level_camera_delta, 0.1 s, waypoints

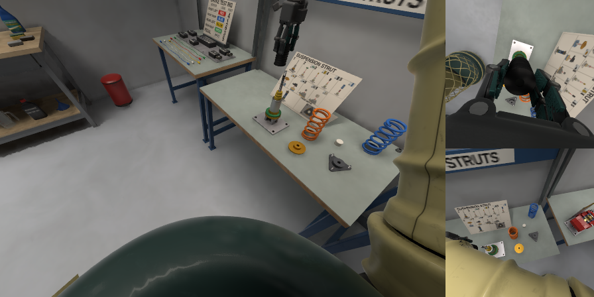R 265 254 776, 1 100 0, 83 0 56, 51. Base. Camera 660, 0 77 64, 100 0 0

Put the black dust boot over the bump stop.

R515509483500501500492
